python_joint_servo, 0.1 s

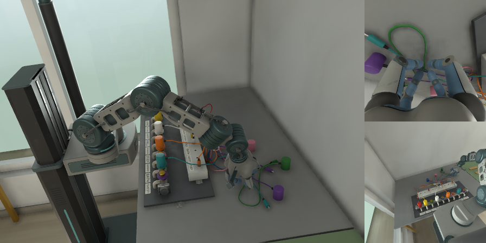R joints 87 -59 53 76 -30 43 -103, 560 -270 29, 22 30 -93, -17 95 27, 22, tips 0 -20 156, 20 0 156, 0 20 156, -20 0 156. Torso joints 588. Base. Camera 291 -1046 782, 7 85 -52, 98 -14 -10
arm.servo_j([1.518, -1.037, 0.927, 1.326, -0.531, 0.751, -1.796])
arm.gripper.move(0.022)
arm.move_thumb(0.000, -0.020, 0.156)
arm.move_index(0.020, 0.000, 0.156)
arm.move_middle(0.000, 0.020, 0.156)
arm.move_ring(-0.020, 0.000, 0.156)
torso.move(0.588)
base.move(0.000, 0.000, 0.000)

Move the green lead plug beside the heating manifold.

arm.servo_j([1.519, -1.039, 0.957, 1.324, -0.517, 0.724, -1.815])
arm.gripper.move(0.003)
arm.move_thumb(0.000, -0.010, 0.150)
arm.move_index(0.003, 0.000, 0.147)
arm.move_middle(0.000, 0.004, 0.147)
arm.move_ring(-0.003, 0.000, 0.147)
